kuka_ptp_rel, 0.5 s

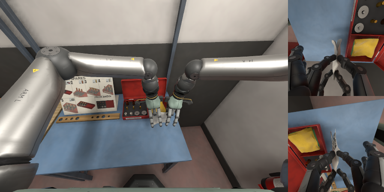R joints 114 40 -118 114 -62 15 -17, 486 -150 171, -1 17 -98, -100 -3 0, 0, tips 0 -10 146, 23 77 145, 0 8 148, -23 78 145. L joints 103 9 -101 97 -69 11 2, 484 -67 177, 1 -17 -99, 100 4 1, 0, tips 0 12 146, 23 -88 140, 0 -6 148, -23 -88 140. Torso joints 790. Base. Head 0 45. Camera 137 -1 669, 70 0 -71, 0 -100 0

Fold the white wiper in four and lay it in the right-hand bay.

R: PTP_REL {A1 0.77, A2 -0.61, A3 -1.37, A4 -0.94, A5 0.67, A6 1.11, A7 -2.63}
R: GRIP(0.0)
L: PTP_REL {A1 -0.29, A2 -0.45, A3 0.22, A4 -0.14, A5 -0.22, A6 -0.59, A7 2.35}
